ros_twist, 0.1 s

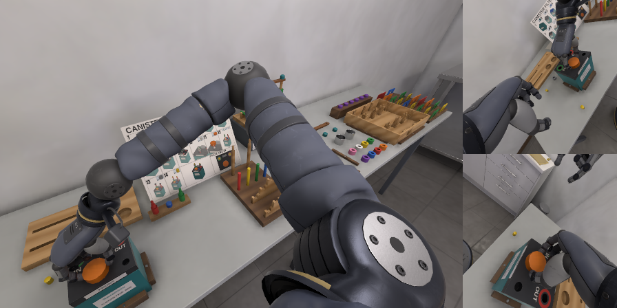R 443 -5 172, 0 0 -100, 23 97 0, 24, tips 16 20 124, 15 74 125, 6 44 63, -10 42 57, -22 40 52. L 419 200 292, 0 0 -100, -76 65 0, 28, tips 15 -17 124, 15 -77 125, 7 -44 74, -10 -40 66, -21 -39 59. Base. Head -49 39. Camera 106 -64 629, 51 -58 -63, -75 -66 0

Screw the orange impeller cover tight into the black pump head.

right_twist: {linear: {x: 0.000, y: -0.002, z: -0.010}, angular: {x: 0.01, y: 0.03, z: -1.18}}
right_gripper: {position: 0.010}
right_thumb: {thumb_x: 0.000, thumb_y: 0.000, thumb_z: 0.000}
right_index: {index_x: 0.000, index_y: 0.000, index_z: 0.000}
right_middle: {middle_x: 0.000, middle_y: 0.000, middle_z: 0.000}
right_ring: {ring_x: 0.000, ring_y: 0.000, ring_z: 0.000}
right_little: {little_x: 0.000, little_y: 0.000, little_z: 0.000}
left_twist: {linear: {x: 0.000, y: 0.000, z: 0.000}, angular: {x: 0.00, y: 0.00, z: 0.00}}
left_gripper: {position: 0.028}
left_thumb: {thumb_x: 0.000, thumb_y: 0.000, thumb_z: 0.000}
left_index: {index_x: 0.000, index_y: 0.000, index_z: 0.000}
left_middle: {middle_x: 0.000, middle_y: 0.000, middle_z: 0.000}
left_ring: {ring_x: 0.000, ring_y: 0.000, ring_z: 0.000}
left_little: {little_x: 0.000, little_y: 0.000, little_z: 0.000}
cmd_vel: {linear: {x: 0.000, y: 0.000}, angular: {z: 0.00}}
head: {pan: 0.00, tilt: 0.00}
